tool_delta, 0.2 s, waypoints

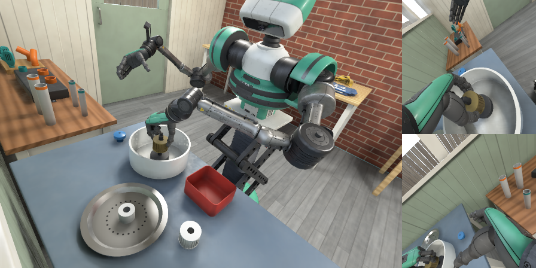R -232 317 874, 28 38 -88, -95 23 -20, 96, tips 15 -12 123, 21 106 124, 4 106 125, -13 107 122, -28 104 102. L -68 442 597, -1 100 -1, 83 0 -56, 46, tips 15 -12 125, 24 -72 126, 7 -74 126, -10 -40 59, -21 -40 53. Camera 533, 9 55 83, 99 -16 0

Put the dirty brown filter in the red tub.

R500500500 L499500468500499500486t501485499i499507499m500508498r499499498l500500499
